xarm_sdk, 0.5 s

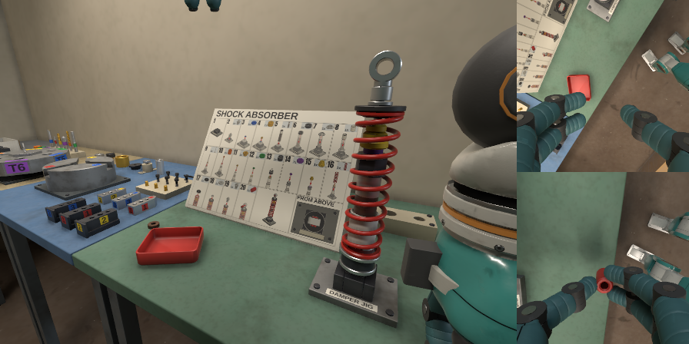R 374 56 61, 1 -1 -100, -90 -44 -1, 7, tips 0 -14 145, 12 9 147, -12 11 146. L 316 300 394, 8 10 -99, -72 -69 -13, 33, tips 0 26 145, 12 -24 146, -12 -24 146. Base. Head 46 17. Camera 172 67 290, 67 69 -29, 72 -70 0
right.set_servo_cartesian([374.4, 56.3, 60.8, -179.7, -0.9, -64.1])
right.set_gripper_position(46)
right.move_thumb(0.0, -13.6, 145.1)
right.move_index(11.5, 9.3, 146.5)
right.move_middle(-11.5, 11.3, 146.4)
left.set_servo_cartesian([315.8, 300.0, 394.0, -172.7, 1.0, -46.1])
left.set_gripper_position(223)
left.move_thumb(0.0, 25.9, 145.4)
left.move_index(11.5, -24.5, 146.4)
left.move_middle(-11.5, -24.3, 146.2)
base.move(0.0, 0.0, 0.0)
head.move(45.9, 16.8)

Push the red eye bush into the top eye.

right.set_servo_cartesian([374.6, 56.6, 60.8, -179.6, -0.9, -64.0])
right.set_gripper_position(0)
right.move_thumb(0.0, -5.8, 142.1)
right.move_index(11.5, 3.8, 144.7)
right.move_middle(-11.5, 5.5, 144.3)
left.set_servo_cartesian([316.2, 300.5, 393.9, -172.7, 1.1, -46.1])
left.move_thumb(0.0, 26.0, 145.6)
left.move_index(11.5, -24.9, 146.7)
left.move_middle(-11.5, -24.8, 146.4)
base.move(-28.5, -69.4, 13.4)
head.move(45.8, 16.8)
